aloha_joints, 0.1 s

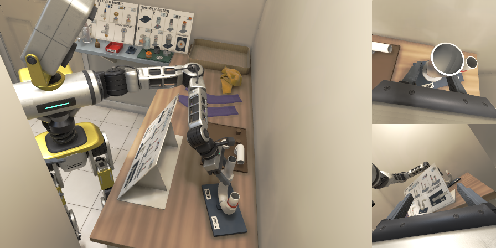R joints -49 10 -2 128 -60 59 -88, 215 -59 136, 46 85 26, 85 -34 -41, 110. L joints 107 75 -118 106 -130 72 88, 488 477 160, 44 46 -77, 73 -69 0, 61. Torso joints 472. Base. Camera 878 -15 923, -61 43 -67, 50 86 10
[1.865, 1.306, -2.065, 1.851, -2.266, 1.250, 1.538, 0.55, -0.849, 0.178, -0.043, 2.238, -1.042, 1.023, -1.537, 1.00, 0.472, 0.000, 0.000, 0.000]

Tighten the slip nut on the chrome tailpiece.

[1.825, 1.131, -2.051, 1.722, -2.183, 1.475, 1.872, 0.55, -0.848, 0.177, -0.043, 2.232, -1.040, 1.027, -1.541, 1.00, 0.474, 0.000, 0.000, 0.000]
